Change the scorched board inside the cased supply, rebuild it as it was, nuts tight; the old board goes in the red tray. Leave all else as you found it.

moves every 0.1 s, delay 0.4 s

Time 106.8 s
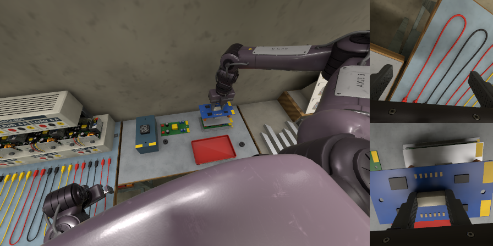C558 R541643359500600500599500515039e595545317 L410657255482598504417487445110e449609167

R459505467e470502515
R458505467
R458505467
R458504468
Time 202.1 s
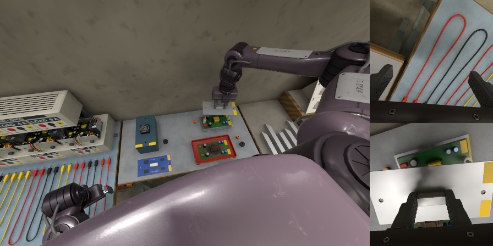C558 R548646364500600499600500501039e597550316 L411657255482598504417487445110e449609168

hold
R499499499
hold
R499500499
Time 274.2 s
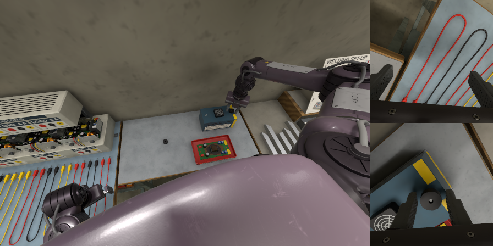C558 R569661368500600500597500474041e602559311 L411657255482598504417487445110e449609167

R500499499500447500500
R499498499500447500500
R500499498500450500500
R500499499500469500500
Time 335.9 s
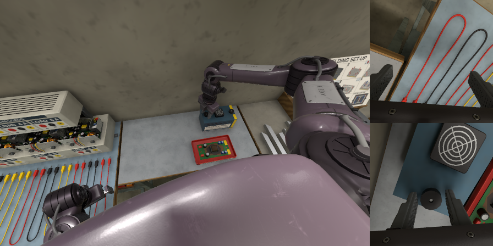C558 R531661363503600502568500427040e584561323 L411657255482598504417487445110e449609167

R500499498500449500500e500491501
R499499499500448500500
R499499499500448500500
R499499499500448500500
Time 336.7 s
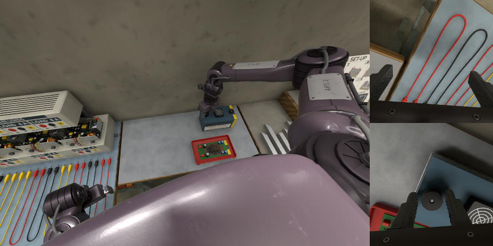C558 R531661363497600503573500568040e585555323 L411657255482598504417487445110e449609167

R499499498501500500500
hold
R500499499500500500500
hold
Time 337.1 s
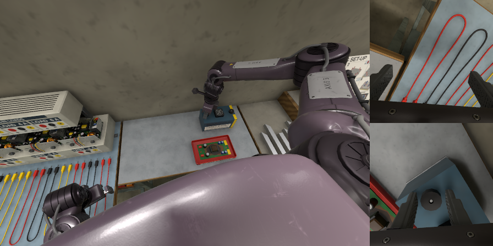C558 R531661363496600502535500594040e585554323 L411657255482598504417487445110e449609167

hold
R500499499500500500478
hold
hold
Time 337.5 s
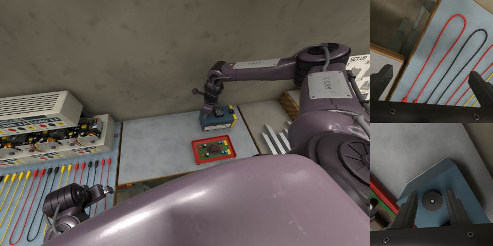C558 R531661363496600502535499594040e585554323 L411657255482598504417487445110e449609167

hold
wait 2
R500499498500504500500
R500499499500522500500
R500499499500542500500e498504501
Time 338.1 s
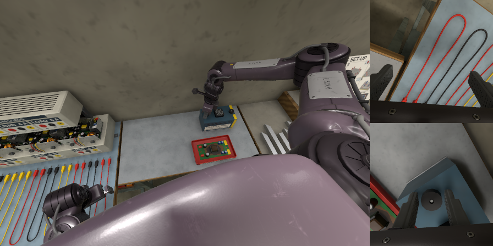C558 R531661363496600502535500594030e585554323 L411657255482598504417487445110e449609167

R500500499500551500500
R500500499500553500500
R500500498500553500500
R500500498500553500500
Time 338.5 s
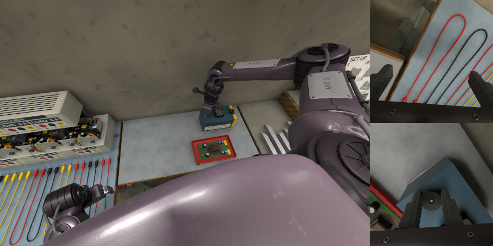C558 R531661363496600502548500588027e585555323 L411657255482598504417487445110e449609167

R500500498500553500500
R500500498500553500500e495505502
R500500498500553500500
R500500498500553500500
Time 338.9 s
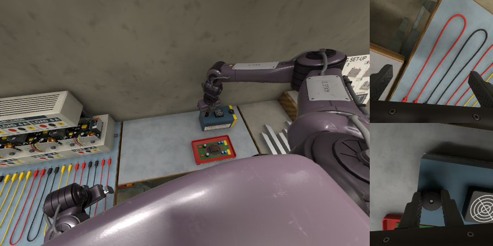C558 R531661363499600504596500528027e586558323 L411658255482598504417487445110e449609167

R499500498500553500500
R499500498500553500500
R499500498500553500500
R499500498500553500500e496505501
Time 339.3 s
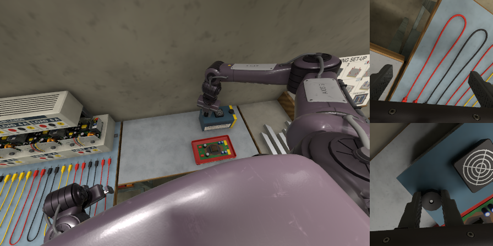C558 R531661363502600504587500450027e585560323 L411658255482598504417487445110e449609167

R499500498500553500500
R499500498500553501500
R498501498500553501500
R498501498500552500500
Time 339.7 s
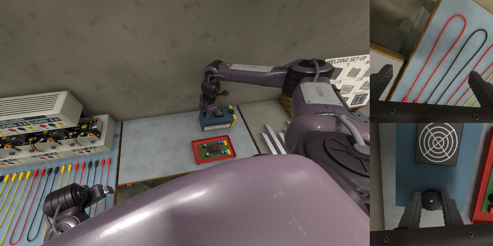C558 R532661363504600501525500403027e584564323 L411657255482598504417487445110e449609167

R498501498500544500500
R498501499500534500500
R499501499500530500500e499502500
R499501499500530500500
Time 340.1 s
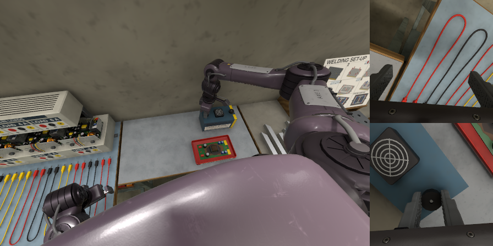C558 R532661362503600498447500415027e584567322 L411657255482598504417487445110e449609167

R499501499500530500500
R499502499500529500500
R499502499500522500500
R499502499500515500500
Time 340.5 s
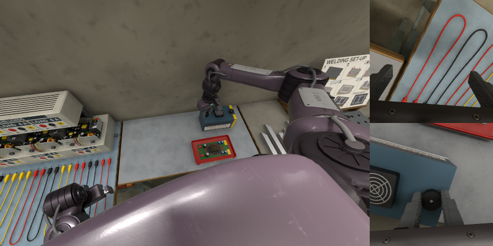C558 R531661363502600496410500457027e584569322 L411657255482598504417487445110e449609168

R499502499500512500500
R499502499500511500500
R499502499500511501500
R499502499500511501500
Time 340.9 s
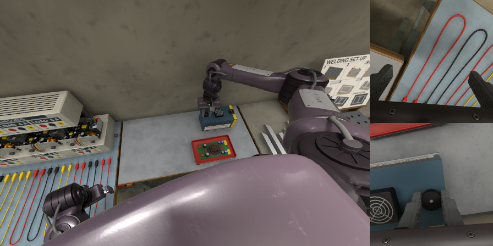C558 R531661363500600496400500495027e584570321 L411657255482598504417487445110e449609168

R500499499500498500500
hold
hold
hold
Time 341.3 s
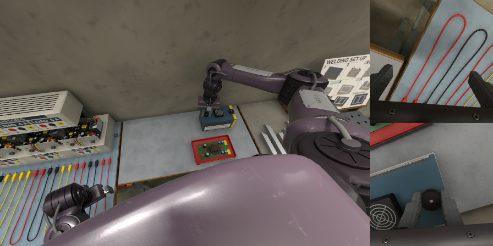C558 R531661363499600496401500510027e585571320 L411657255482598504417487445110e449609168

hold
R500499499500498500540
R500499499500498500540
R500499499500498500540
R500499499500499500540
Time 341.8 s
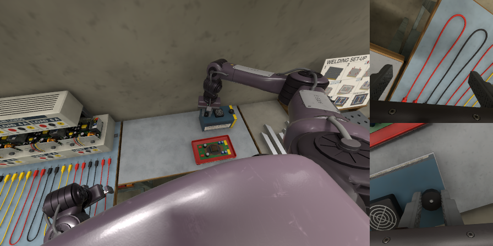C558 R531661362499600495400500510027e585571320 L411657255482598504417487445110e449609167

R500499499500499500540
R500499499500499500535
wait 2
R499495499
R499482499501500500500e502487503
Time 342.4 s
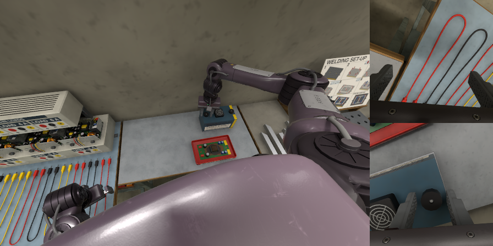C558 R531661362499600495400500509050e585570320 L411657255482598504417487445110e449609167

R497469499502495500500e503476505
R487462497503480500500e497468509
R477463494502468500500e490465511
R473468494502467500500e484467512
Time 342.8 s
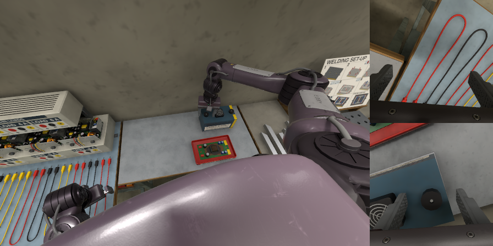C558 R531661362499600495400500508070e585570320 L411657255482598504417487445110e449609167

R475475495501472500500e483471510
R482483496501481500500e485477507 Le500501503
R488489497501488500500e490484504
R495495498500494500500 Le499500501
